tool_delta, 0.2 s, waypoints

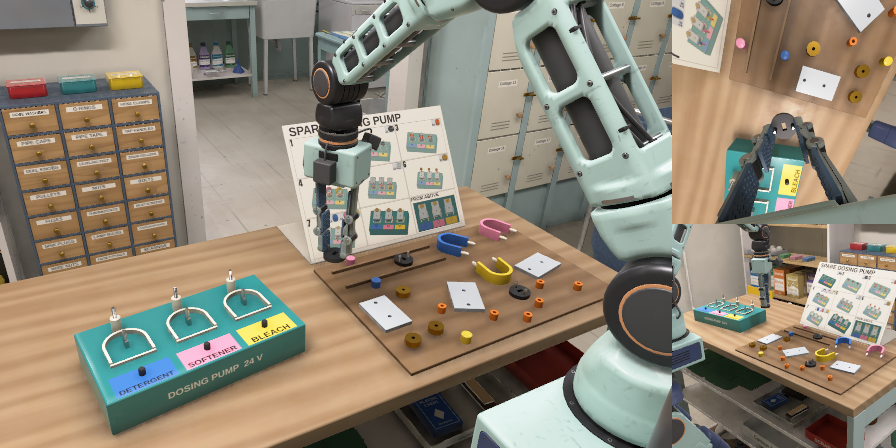R 13 480 849, 0 100 0, 87 0 -50, 32. Base. Camera 635, 1 46 89, 100 -3 0

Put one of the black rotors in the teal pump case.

R443467492500499476497 B500500500
